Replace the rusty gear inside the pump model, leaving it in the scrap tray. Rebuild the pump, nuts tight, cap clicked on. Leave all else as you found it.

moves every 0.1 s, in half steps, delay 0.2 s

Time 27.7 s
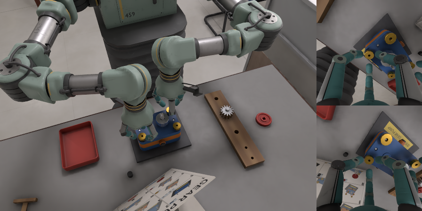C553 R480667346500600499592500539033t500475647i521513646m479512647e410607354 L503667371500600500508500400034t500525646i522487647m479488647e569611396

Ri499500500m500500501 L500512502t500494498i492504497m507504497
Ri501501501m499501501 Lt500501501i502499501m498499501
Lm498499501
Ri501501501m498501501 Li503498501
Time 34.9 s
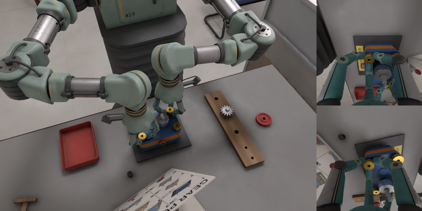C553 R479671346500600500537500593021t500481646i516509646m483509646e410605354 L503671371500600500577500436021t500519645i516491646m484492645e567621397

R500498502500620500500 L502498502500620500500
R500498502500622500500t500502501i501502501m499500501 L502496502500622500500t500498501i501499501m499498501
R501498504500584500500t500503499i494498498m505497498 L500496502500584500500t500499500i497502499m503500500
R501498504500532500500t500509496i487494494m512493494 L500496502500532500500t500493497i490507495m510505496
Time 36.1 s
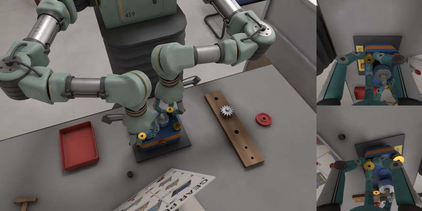C553 R479671346500600500537500593021t500481646i516508645m483509646e410604354 L503671371500600500577500436022t500519645i517491646m484491645e567620397

R501498504500620500500 L500498502500620500500e508466497
R500498502500622500500t500502501i501502501m499501501 L500496502500622500500t500502501i498501501m499498501
R501498504500584500500t500503499i494498498m505497498 L502496502500584500500t500497499i495503498m505503498
R500498502500532500500t500509496i487493494m512493494 L500496502500532500500t500491497i488507494m512507495
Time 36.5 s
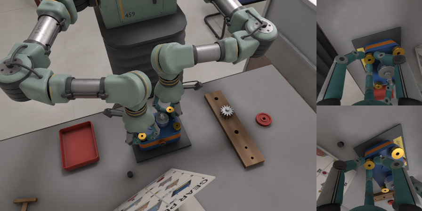C553 R480671346500600500571500570025t500480646i518509646m482510646e410607354 L503671371501600500544500410025t500521645i518490646m483490646e568616396

R501498504500464500500t500514493i482490490m518490490 L500498502500464502500t500486494i483510490m518510490
R500496502500410500500t500510495i486493493m513492493 L500498502498410500500t500492497i489507494m511506495
R500496502498380500500t500507497i490495495m510494495 L502498502498380500500
R500496502498378500500t500506498i493496497m508496497 L501496504500378500500t500495498i491505496m507504497
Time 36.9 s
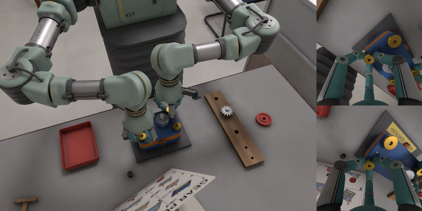C553 R479672346500600500588500547020t500482645i516509645m484509645e410610355 L503671371500600500517500401021t500519645i516491646m485491645e568614396

R500496502500416500500t500502499i498498499m503499499 L501498504500416500500t500498499i497502499m503502499
R502496502500468500500t500499500i501500500m500501500 L500498502500468500500t500501500i501500500m500500499e496520503
R502496502500536500500t500499500i501500500m499501500 L500498502500536500500t500501500i501499500m499499500
R501496504500588500500 L501498504500588500500
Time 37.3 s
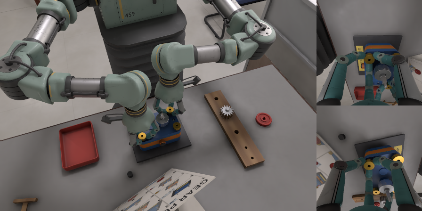C553 R479671346500600500537500593021t500481646i516509645m483509646e410604354 L503671371500600500577500436022t500520646i517491646m485491646e567620397

R501498504500620500500 L503496504500620500500
R500498502500622500500t500502501i501502501m502499501 L503498504500622500500t500498501i501499501m498499501
R500498502500584500500t500504499i494498498m505497498 L500496502500584500500t500498500i497502499m503502499
R500498502500532500500t500510496i488494494m512493494 L500498502500532500500t500493497i489506495m510506495
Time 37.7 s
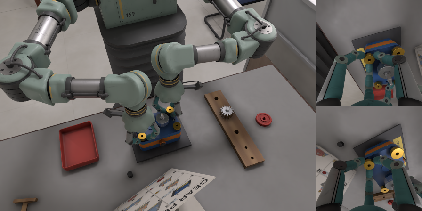C553 R479671346500600500571500570025t500480646i518509646m482510646e410607354 L503671371500600500544500410025t500521646i518490646m483490646e568617396

R501498504500464500500t500514493i482490490m517490490 L500498502500464500500t500487493i483510490m517510490
R501496504500412500500t500511495i486492493m513492493 L500498502500412500500i483510491m517509491
R501496504500380500500t500508496i490494495m510495495 L500496502500380500500i484509491m515510491
R500496502498378500500t500506497i493496496m508496496 L500496502498378500500t500491496i487506494m511508494e493546505
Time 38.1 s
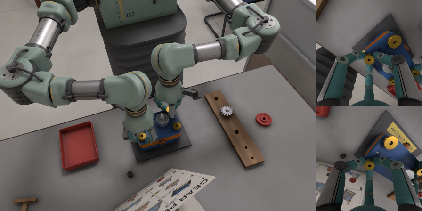C553 R479672346500600500588500547021t500481646i516509645m484509645e410610355 L503671371501600500517500401021t500519645i516491645m485491645e568614396

R500496502498416500500t500502499i497499499m503499499 L500496502498416500500t500497499i495501498m503503498
R500496502500468500500t500499500i501500500m500501500 L500496502500468500500t500501500i500499500m499500500
R500496502500536500500t500498500i502501500m499501500 L500496502500536500500t500501500i501499500m498500500
R500496502500588500500 L500496502500588500500m499500500
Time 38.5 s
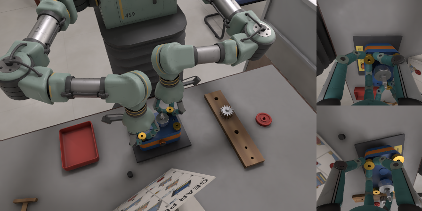C553 R479671346500600500537500593022t500481646i516509645m483509645e410605354 L503671371500600500577500436021t500519645i517492645m485490645e567621397

R501498504500620500500 L500496502500620500500
R500498502500622500500t500503501i502501501m502499501 L501498504500622500500t500502501i501498501m498499501
R500498502500584500500t500502499i497499499m503498499 L501498504500584500500t500496499i494502498m505503498
R500498502500532500500t500507497i491495496m510494495 L500498502500532500500t500490496i486507494m512507494
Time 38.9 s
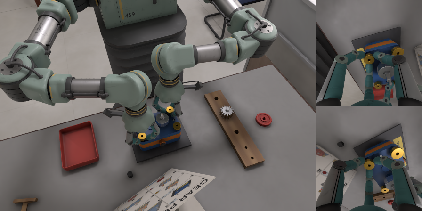C553 R480671346500600500571500570026t500479646i518510645m482510646e410607354 L503671371500600500544500410025t500520646i518491646m482490645e568616396

R501498504500464500500t500511494i485491492m514492491 L500498502500464500500t500486494i482510490m517510491
R501496504500412500500t500508496i490494495m510494494 L500496502500410500500t500492496i489507494m510506495e497538505
R501496504500380500500 L500496502498380500500t500493497
R500496502500378500500t500508497 L500496502498378500500t500491496i487506493m511508494
